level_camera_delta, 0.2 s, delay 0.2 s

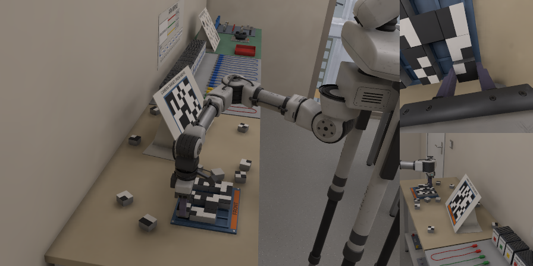R 7 769 946, 0 100 0, -14 0 -99, 40. Base. Camera 818, 3 47 88, 100 -7 0

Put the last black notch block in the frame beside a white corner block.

R501515501500500501515
